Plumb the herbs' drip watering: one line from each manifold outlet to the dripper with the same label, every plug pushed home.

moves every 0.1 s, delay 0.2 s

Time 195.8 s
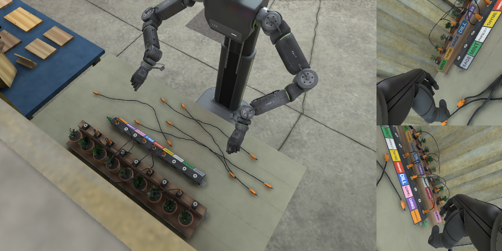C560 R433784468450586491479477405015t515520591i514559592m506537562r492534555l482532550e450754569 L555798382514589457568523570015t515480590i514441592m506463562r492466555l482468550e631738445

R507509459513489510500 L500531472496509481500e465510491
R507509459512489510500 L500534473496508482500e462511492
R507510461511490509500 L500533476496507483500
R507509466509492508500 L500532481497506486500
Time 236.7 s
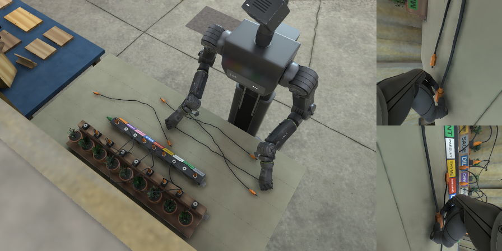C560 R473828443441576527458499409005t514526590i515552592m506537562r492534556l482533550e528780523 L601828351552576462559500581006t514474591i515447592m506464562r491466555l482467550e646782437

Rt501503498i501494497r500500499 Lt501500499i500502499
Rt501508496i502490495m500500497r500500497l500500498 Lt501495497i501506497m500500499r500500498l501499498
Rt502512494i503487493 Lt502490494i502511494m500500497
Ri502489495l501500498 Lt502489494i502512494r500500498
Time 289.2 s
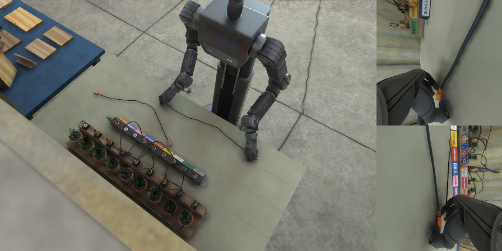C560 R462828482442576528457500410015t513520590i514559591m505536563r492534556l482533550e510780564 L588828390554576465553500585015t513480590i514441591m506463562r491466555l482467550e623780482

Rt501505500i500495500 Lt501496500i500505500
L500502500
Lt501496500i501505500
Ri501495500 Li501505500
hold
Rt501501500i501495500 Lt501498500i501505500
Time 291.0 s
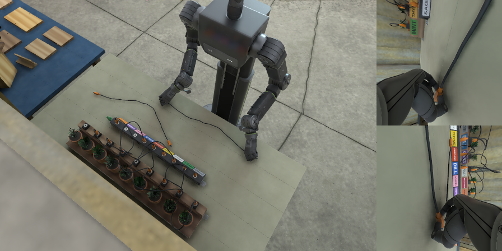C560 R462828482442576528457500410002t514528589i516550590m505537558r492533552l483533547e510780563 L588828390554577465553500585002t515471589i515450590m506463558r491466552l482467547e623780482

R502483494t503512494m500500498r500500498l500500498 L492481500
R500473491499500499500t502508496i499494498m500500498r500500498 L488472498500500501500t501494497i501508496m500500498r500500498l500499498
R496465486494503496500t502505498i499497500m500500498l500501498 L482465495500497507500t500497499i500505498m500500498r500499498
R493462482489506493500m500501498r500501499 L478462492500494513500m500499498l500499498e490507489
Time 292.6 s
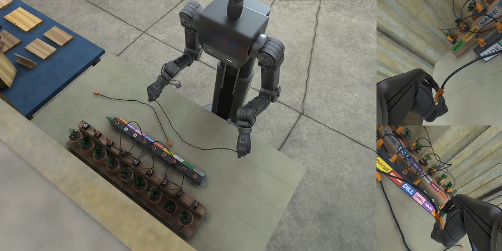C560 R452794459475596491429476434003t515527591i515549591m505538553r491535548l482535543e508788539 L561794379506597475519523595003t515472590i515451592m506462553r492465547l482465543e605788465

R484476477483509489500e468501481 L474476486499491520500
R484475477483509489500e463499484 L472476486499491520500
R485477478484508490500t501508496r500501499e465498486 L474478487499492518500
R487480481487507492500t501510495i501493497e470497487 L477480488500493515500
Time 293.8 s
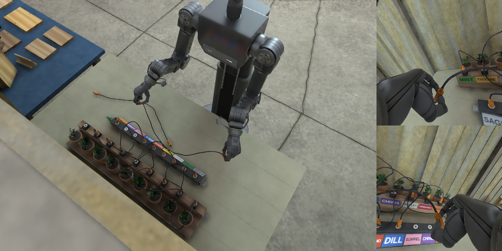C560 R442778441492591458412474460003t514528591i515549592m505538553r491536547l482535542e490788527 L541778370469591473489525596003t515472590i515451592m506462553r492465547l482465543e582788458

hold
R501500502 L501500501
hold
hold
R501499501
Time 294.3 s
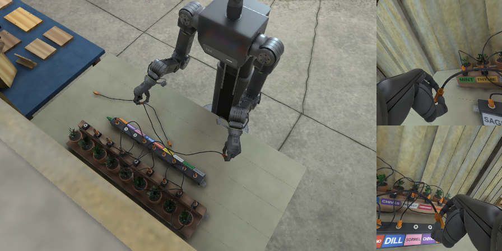C560 R442778442492591458412474460003t514528591i515549592m505538553r491536547l482535542e490788527 L541778370469591473489525596003t515472590i515451592m506462553r492465547l482465543e583789458

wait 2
L501499501 B501497500
B504488500
B508475501
B512462502
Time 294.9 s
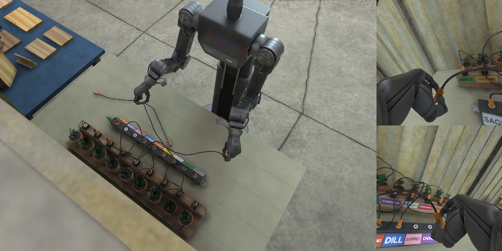C560 R442778442492591458412474460003t514528591i515549592m505538553r491536547l482535542e488788528 L541779370469591473489525596003t515472590i515451592m506462553r492465547l482465543e581789458

B516451502
B519444502
B520440502
B520439502
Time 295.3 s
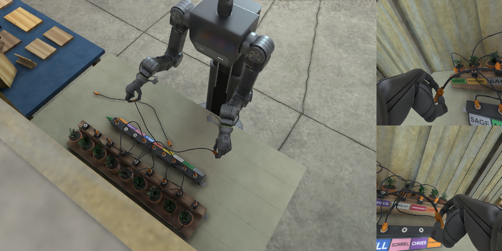C560 R425778447492591458412474460003t514528591i515549592m505538553r491536547l482535542e469788534 L525778375469591473488525596003t515472590i515451592m506462553r492465547l482465543e562788465

B519441502
B517447502
B514456502
B511467501
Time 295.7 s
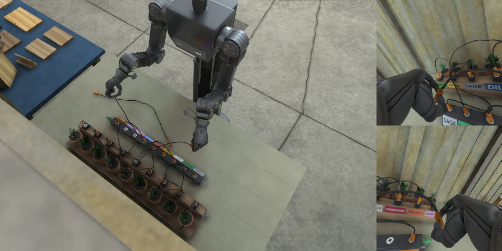C560 R400778454493591458412474460003t514528591i515549592m505538553r491536547l482535542e445788541 L500778383469591472488525596003t515472590i515451592m506462553r492465547l482465543e538789473

B507480500
hold
hold
hold
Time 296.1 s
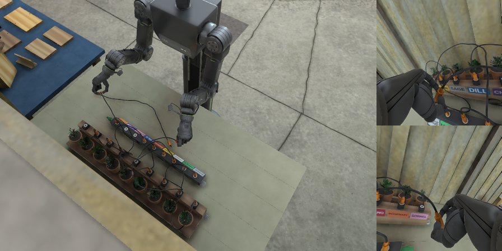C560 R388779458493591458412475459003t514528591i515549592m505538553r491536547l482535542e435788544 L488778387470591472488525596003t515472590i515451592m506462553r492465547l482465543e529789476

hold
hold
hold
hold
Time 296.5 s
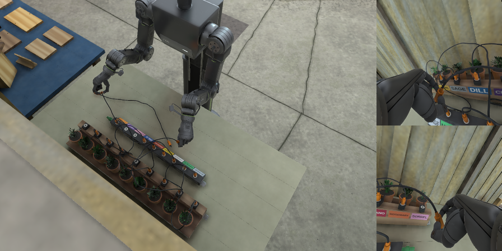C560 R390778457493591458412474459003t514528591i515549592m505538553r491536547l482535542e435788544 L490778387469591472487525596003t515472590i515451592m506462553r492465547l482465543e529789475

hold
hold
Re486497507
Re466491517
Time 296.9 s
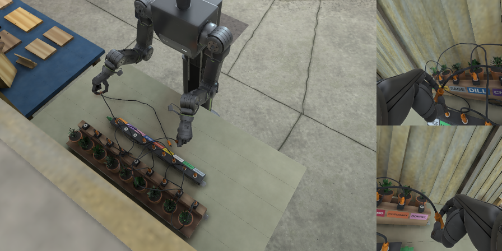C560 R389778457493591458412474459003t514528591i515549592m505538553r491536547l482535542e435788544 L489778387469591472487525596003t515472590i515451592m506462553r492465547l482465543e529789476

Re450484524
Ri501494497e443478525
Rt501509496i501493497e442472523
R501499501t501510495i501492496e444468519
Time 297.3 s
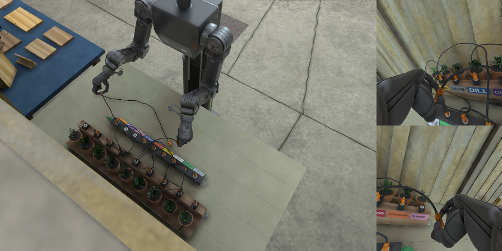C560 R389778457492591458412474460003t514528591i515549592m505538553r491536547l482535542e422784550 L489778387469591472487525596003t515472590i515451592m506462553r492465547l482465543e529789476

Rt502512494i502491495e447464515
R501500501t502513493i502489494e459470510
Rt502514492i503488494e476481506
Rt501513493i502490495
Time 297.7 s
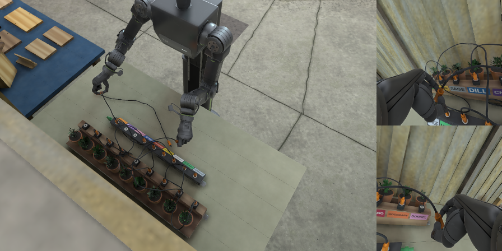C560 R389778457492590458412474460002t515528590i515549591m505538553r491536547l482535542e404773556 L489778387469591472487525596003t515472590i515451592m506462553r492465547l482465543e529788476

Rt501509496i501494498
Rt501507497i501495499
Ri501495498
Rt501507496
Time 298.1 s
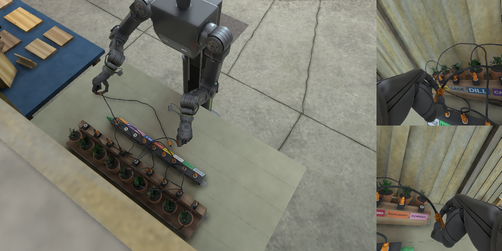C560 R389778457493590458412474460002t514528591i515549591m505538553r491536547l482535542e402771556 L489778387469591472487525596003t515472590i515451592m506462553r492465547l482465543e529788476

hold
R503500497499500499500t501510495i501492496l500500501 L497499497500499502500t500492496i502509495r500499500e499500495
R506501489496502498500t502512494i502490495 L489499489500498505500t500490495i502511494e498499487
R511504479492504496500t501512493 L479500480500496510500t500489495e494497480
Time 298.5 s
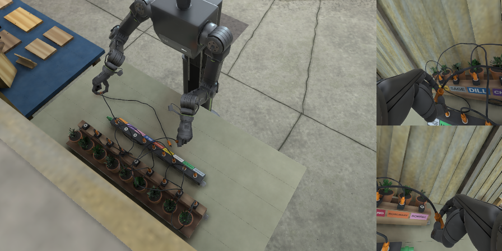C560 R389778457493590458412474459003t514528591i515549592m505538553r491536547l482535542e402771556 L489778387469591472487525596003t515472590i515451592m506462553r492465547l482465543e529788475

R517508471487506494500 L470501472501493515500e494495473
R522512468483507493500 L465502468501491519500t501488495i503512493e496493469
R525516470481508493500 L464501468501491521500t502486493i503514491e497492468
R528519474481508493500t503514492i501488493 L464501470500490521500t502484491i504516489e495492471
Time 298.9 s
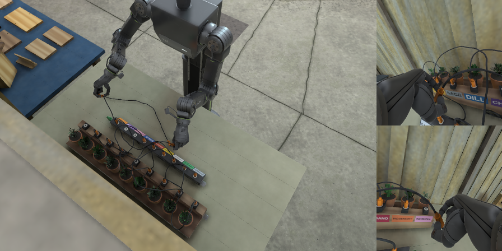C560 R392780450495586449409475466002t514529590i517549591m505538553r491536547l481535543e409777550 L481779380460587471479522595002t514471590i515451592m506462553r492464547l482465543e527787467

R528521478481508493500t503516491i501486492 L463502473500490522500t502482489i504518487e493491474
R529523480481508493500t503512493i501489494r500500499l500500499 L461503476500490522500t503480488i505520485e490491476
R527525482481509493500t502512494i500490495 L459504479501490522500t503479487i505521483e487490479
R528529482481509493500i500490495 L456506487501490522500e486491483
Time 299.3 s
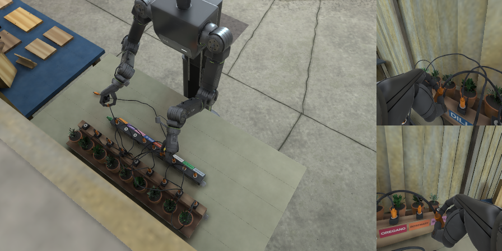C560 R401786440496573432405477481002t514529590i517549591m505538553r491536547l481535543e422784547 L467779369444576466464514592001t513470589i515451591m506462553r492464547l482465543e525784458

R528533482481509493500e538510492 L454509500501490522500e487493490
R527535483483507493500t503513493i502489494e522505490 L456515511500492520500t504480488r500500499e491496496
R522535485487505495500t502512494i501490495e507501489 L463523516500494515500e497498498
R516532489491503496500e503500488 L472528514500496510500t505482490i504518488e501499496
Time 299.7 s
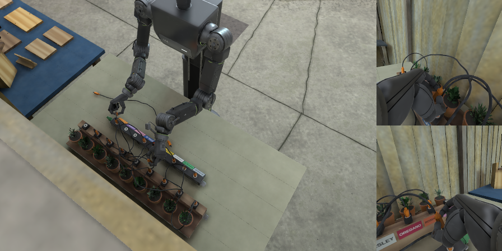C560 R411796433493557418402482496002t514529590i516549591m505538553r491536546l481535542e436788544 L452781365431560460451502587000t512470589i516451591m506462553r492464547l482465543e521782454

R510528492496502498500t502513493i503488493e503500490 L482528510t505487493i503514491m500500499l500499499e504498493
R506521494t501512494i502489494 L490524506t504491496i502511494e505498491
R504515496 L495517503t503490496e505497491
R502509498 L498511501e504498493
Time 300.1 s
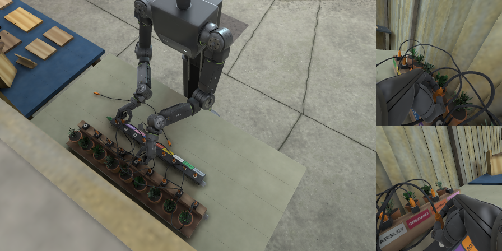C560 R416807429492549413401486501002t514528590i515549591m505538553r492536546l481535542e437788541 L442790369427552456447496585001t513470589i515451591m506462552r492464547l481464542e522781453

L499505501t502489495m500500501l500501501e502498495
hold
R500500501
hold
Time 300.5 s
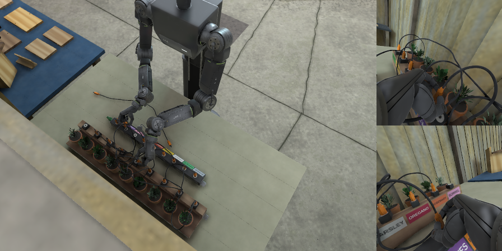C560 R416810428492549413401486501002t514528591i515549591m505538553r492536546l481535542e438788540 L441794369427552456447496585002t514471590i515451592m506462552r492464547l481465542e523781451

hold
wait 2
L501498501
hold
hold
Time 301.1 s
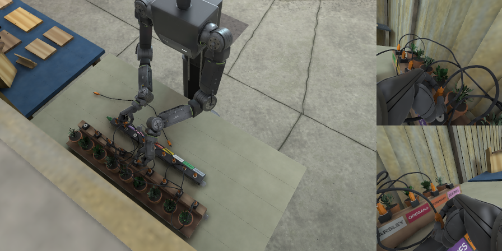C560 R416810428492549413401486501002t514528591i515549591m505538553r492536546l481535542e437788540 L441794369427552457447496585002t514471590i515451592m506462553r492464547l481465543e523781451

hold
L497500503498499502500
L493501506497499505500e499500501
L490502508495499507500e499500502
L489502509495500508500e500500501
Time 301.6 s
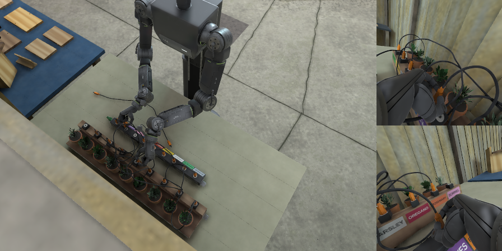C560 R416810428492549413401486501002t514528591i515549591m505538553r492536546l481535542e437788540 L441794370426551456447496584002t514471590i515451592m506462553r492464547l481465543e522781451

L491503508495500507500
L493502507496500506500
L496501505
L498500503
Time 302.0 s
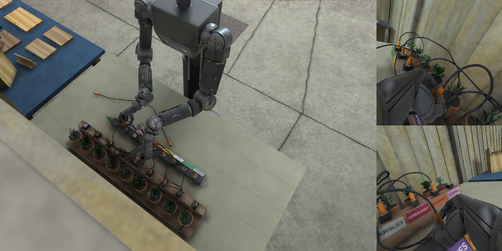C560 R416810428492549413401486501002t514528591i515549591m505538553r492536546l481535542e437788540 L437795372423542453446496584002t514471590i515451592m506462553r492464547l481465543e522781452

hold
hold
hold
R500502500499500497500 L502500500501500500500
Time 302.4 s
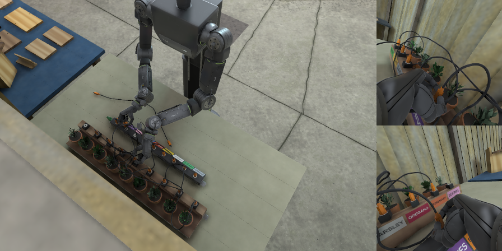C560 R416810428492549413401486501002t514528591i515549591m505538553r492536546l481535542e437788540 L436795373422540452446497584002t514471590i515451592m506462553r492464547l481465543e522782453

R499504499498500494500 L503500499
R499505498498500493500 L503501499
R499505499498500494500 L502502499
R500505499t502514492i502487492 L501504500
R501506500t503517491i503485491 L500504500
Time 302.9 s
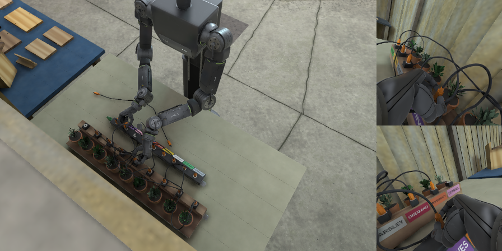C560 R416811427495548412400492501002t514528591i515549591m505538553r492536546l481535542e438788540 L437795372422540452446496584002t514471590i515451592m506462553r492464547l481465543e522782453

R501507500t503519489i503483489 L500505501
R501506500t504521487i503481487 L500506501t502488494i502512493l501500500
R500506500t504522485i504480485 L500507501t502485492i503514491
R500506500t505523484i505479484 L500508500t502483491i502516490
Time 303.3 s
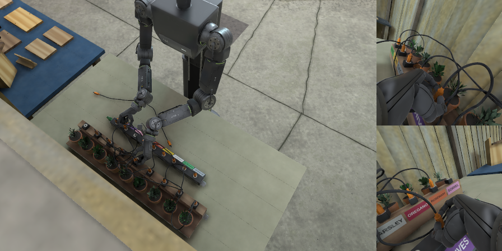C560 R416813427496547412400494501002t514529590i516549591m505538553r492536546l481535542e438788539 L437796372422540452447496584002t514471590i516451592m506462553r492464547l481465543e522781453

Rt504523484 Lt502481489i502518488
Lt502480488i503519487
Lt503478486i504521484
Li504521485
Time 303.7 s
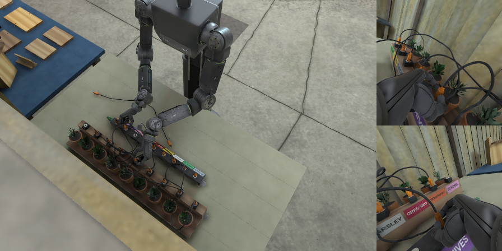C560 R416814427496547412400494501001t515529590i515549591m505538553r492536546l481535542e438788539 L437797372422540452447496584001t515470589i516451591m506462553r492464547l482465543e521781453

hold
Lt502479487
hold
hold
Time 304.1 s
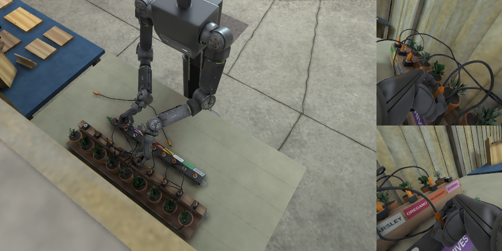C560 R416815427496547412400494501001t515529590i515549591m505538553r492536546l481535542e438788539 L437797372422540452447496584000t516469588i516451591m506462553r492464547l482465543e521781453

hold
R500501500 L500502501
L500498501
L500494501
L500491501
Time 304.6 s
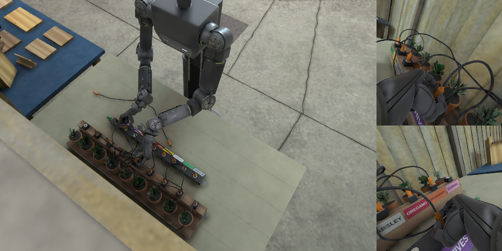C560 R416815427496548412400494501001t515529590i515549591m505538553r492536546l481535542e438788539 L437797372422540452447496584000t516469589i516451591m506462553r492464547l482465543e521781453

L500490501500500500500
L501490501t503482490i504519488
Lt502487493i503515491m500500499r499499499l500499499
Lt501490496i502512494
